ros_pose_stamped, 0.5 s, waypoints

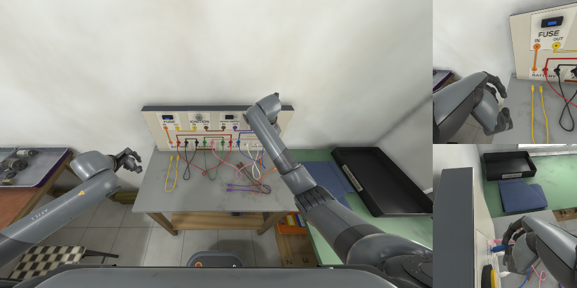R 654 -245 192, 57 19 -80, -45 -75 -49, 0, tips 12 42 105, 25 56 110, 6 45 64, -14 43 57. L 465 330 170, 13 -36 -92, -81 -57 10, 10, tips 17 -28 108, 26 -65 109, 6 -44 75, -13 -40 67. Base. Head 0 49. Camera 121 0 699, 66 0 -75, 0 -100 0
right_pose: {position: {x: 0.6544, y: -0.2448, z: 0.1915}, orientation: {x: -0.900, y: 0.301, z: -0.252, w: 0.189}}
right_gripper: {position: 0.0000}
right_thumb: {thumb_x: 0.0125, thumb_y: 0.0423, thumb_z: 0.1052}
right_index: {index_x: 0.0248, index_y: 0.0565, index_z: 0.1098}
right_middle: {middle_x: 0.0056, middle_y: 0.0448, middle_z: 0.0639}
right_ring: {ring_x: -0.0136, ring_y: 0.0430, ring_z: 0.0571}
left_pose: {position: {x: 0.4650, y: 0.3300, z: 0.1697}, orientation: {x: 0.874, y: -0.444, z: 0.145, w: 0.133}}
left_gripper: {position: 0.0101}
left_thumb: {thumb_x: 0.0170, thumb_y: -0.0278, thumb_z: 0.1076}
left_index: {index_x: 0.0256, index_y: -0.0650, index_z: 0.1089}
left_middle: {middle_x: 0.0056, middle_y: -0.0439, middle_z: 0.0748}
left_ring: {ring_x: -0.0131, ring_y: -0.0404, ring_z: 0.0667}
base: {forward: 0.0000, left: 0.0000, turn_left: 0.000}
head: {pan: 0.002, tilt: 0.850}

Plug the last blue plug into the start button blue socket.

right_pose: {position: {x: 0.6550, y: -0.2416, z: 0.1907}, orientation: {x: -0.900, y: 0.297, z: -0.255, w: 0.192}}
right_thumb: {thumb_x: 0.0185, thumb_y: 0.0482, thumb_z: 0.1026}
right_index: {index_x: 0.0236, index_y: 0.0443, index_z: 0.1034}
right_middle: {middle_x: 0.0056, middle_y: 0.0450, middle_z: 0.0646}
right_ring: {ring_x: -0.0135, ring_y: 0.0431, ring_z: 0.0570}
left_pose: {position: {x: 0.4689, y: 0.3310, z: 0.1668}, orientation: {x: 0.875, y: -0.443, z: 0.142, w: 0.134}}
left_gripper: {position: 0.0102}
left_thumb: {thumb_x: 0.0168, thumb_y: -0.0275, thumb_z: 0.1077}
left_index: {index_x: 0.0254, index_y: -0.0651, index_z: 0.1088}
left_middle: {middle_x: 0.0056, middle_y: -0.0440, middle_z: 0.0741}
left_ring: {ring_x: -0.0132, ring_y: -0.0405, ring_z: 0.0670}
base: {forward: 0.0006, left: 0.0000, turn_left: 0.002}
head: {pan: 0.004, tilt: 0.851}
